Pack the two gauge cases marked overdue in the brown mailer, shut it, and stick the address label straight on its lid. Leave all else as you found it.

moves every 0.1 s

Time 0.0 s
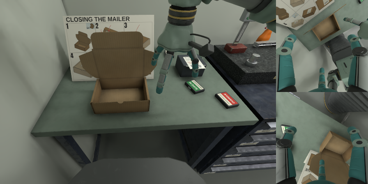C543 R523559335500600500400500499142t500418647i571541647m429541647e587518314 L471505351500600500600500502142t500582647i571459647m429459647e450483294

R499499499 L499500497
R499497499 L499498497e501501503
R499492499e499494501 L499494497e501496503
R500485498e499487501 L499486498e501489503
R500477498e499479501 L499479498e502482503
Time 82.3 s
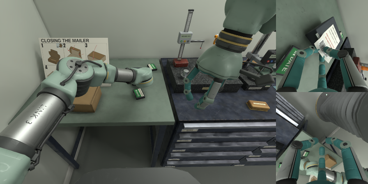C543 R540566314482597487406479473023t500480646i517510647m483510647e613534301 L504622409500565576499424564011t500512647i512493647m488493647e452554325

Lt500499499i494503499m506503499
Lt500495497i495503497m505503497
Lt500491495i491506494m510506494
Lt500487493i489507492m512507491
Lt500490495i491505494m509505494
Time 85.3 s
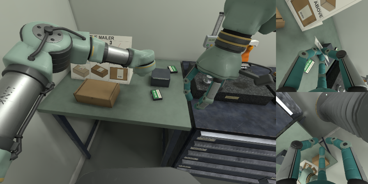C543 R540566314482597487406479473023t500480646i517510647m483510647e612534302 L503597400499564577499423564000t500508646i506496645m494496645e445532323

B500499573
B499500575
B499500574
B499500570
B499500564
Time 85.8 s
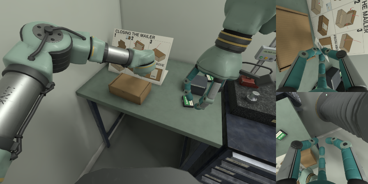C543 R540566314482597487406479473023t500480646i517510647m483510647e615534299 L503596400500564577499423564000t500508646i506496645m494496645e448532324

B499500555
B500499544
B500500531
B500500517
hold
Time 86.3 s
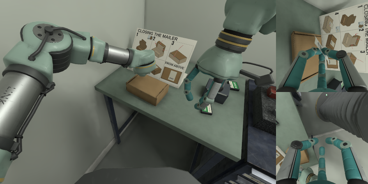C543 R541566314482597487406479473023t500480646i517510647m483510647e613534301 L504596400500564577499423564000t500508646i506496645m494496645e446532323

hold
hold
hold
hold
hold
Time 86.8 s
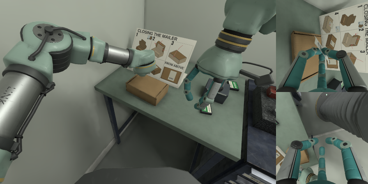C543 R540566314482597487406479473023t500480646i517510647m483510647e613534301 L504596400500564577499423564000t500508646i506496645m494496645e446532323

R498502505501499499500 L501499497500505500500
R498506513503498499500 L506499495500512500500
R497514528506497498500 L512499493500525500500
R496520540508495498500 L516500491500535500500
R496525550510494497500 L516502490500539500500
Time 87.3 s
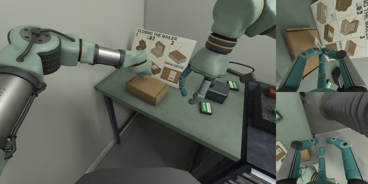C543 R540572325484598493407483468023t500480646i517510647m483510647e611535304 L509597398522565573519424562000t500508646i506496645m494496645e438534324

R497527554511494496500 L514504489501537499500e471511499
R498527556512494496500 L510505491501529499500e481509499
R500527556512494496500 L506504493500520499500
R501527556512494497500 L503502496500511499500
R501527556512493496500
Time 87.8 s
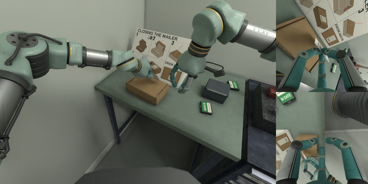C543 R540583348489599506409493458023t500480646i517510647m483510647e605538309 L514599395546564561538423551000t500508646i506496645m494496645e430536323

R500527556512493496500
R499527556512493496500
R498527557512494497500 L498499498500500500500
R498527557512494497500
R496527556512494497500
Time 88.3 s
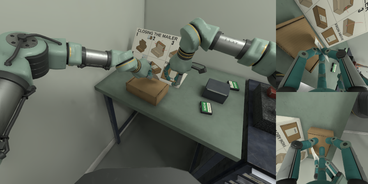C543 R540597376493597523415506448023t500480646i517510647m483510647e597545315 L513599395547564561539423551000t500508646i506496645m494496645e429537323

R494527555512494496500
R491525551511494497500
R490522544510495497500
R491516532508496498500
R493510521
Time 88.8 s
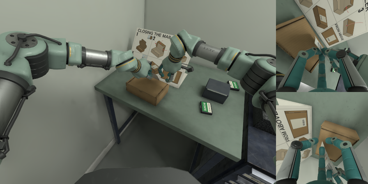C543 R538607395495594535419517443023t500480646i517510647m483510647e586552320 L513599394547564561539423551000t500508646i506496645m494496645e429537323

R495504510503499499500
R497500503502499500500
hold
hold
hold
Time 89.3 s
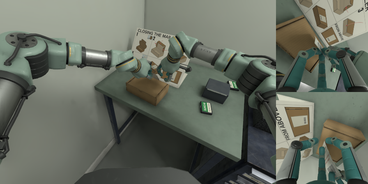C543 R537608398495593537420519443023t500480646i517510647m483510647e584554321 L513599395547564561539423551000t500508646i506496645m494496645e429537323

hold
hold
L500499497
hold
hold
L500499497
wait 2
